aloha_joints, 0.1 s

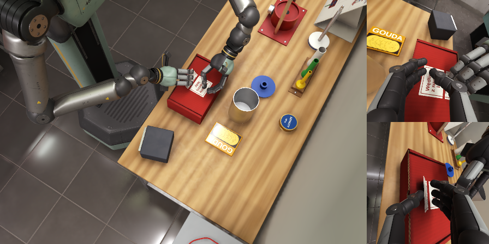R joints 4 30 -51 115 -14 -37 65, 432 55 876, 50 64 -59, 77 -1 64, 14, tips 0 -17 145, 23 14 146, 0 15 147, -23 15 147. L joints 51 36 -66 78 -63 14 133, 527 56 889, -10 -73 -68, -96 -11 26, 4, tips 0 12 145, 23 -10 146, 0 -10 147, -23 -23 150. Torso joints 826. Base. Camera 744 -494 2142, -17 28 -95, 85 53 1
[0.897, 0.625, -1.159, 1.360, -1.092, 0.246, 2.325, 0.03, 0.000, 0.012, 0.145, 0.023, -0.010, 0.146, 0.000, -0.010, 0.147, -0.023, -0.023, 0.150, 0.073, 0.529, -0.883, 2.007, -0.250, -0.644, 1.140, 0.11, 0.000, -0.017, 0.145, 0.023, 0.014, 0.146, 0.000, 0.015, 0.147, -0.023, 0.015, 0.147, 0.826, 0.000, 0.000, 0.000]

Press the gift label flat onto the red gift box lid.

[0.897, 0.626, -1.159, 1.360, -1.092, 0.247, 2.325, 0.04, 0.000, 0.013, 0.145, 0.023, -0.010, 0.146, 0.000, -0.010, 0.146, -0.023, -0.011, 0.146, 0.080, 0.528, -0.879, 1.998, -0.260, -0.639, 1.147, 0.11, 0.000, -0.017, 0.145, 0.023, 0.014, 0.146, 0.000, 0.015, 0.147, -0.023, 0.015, 0.146, 0.826, 0.000, 0.000, 0.000]
